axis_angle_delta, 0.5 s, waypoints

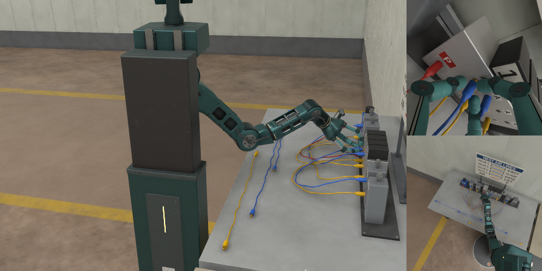R 351 -602 111, -8 -85 -53, -88 -19 43, 21, tips 0 -22 152, 11 6 148, -19 11 151. Base. Camera -1319 -497 874, 87 27 -40, 28 -96 -4

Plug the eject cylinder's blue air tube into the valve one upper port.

position: 0.0 0.1 0.0; rotation: -0.60 -0.31 0.74 0.4; gripper: 3.3; thumb: 0.0 -0.3 0.0; index: 1.1 0.6 0.5; middle: -0.2 0.2 0.2
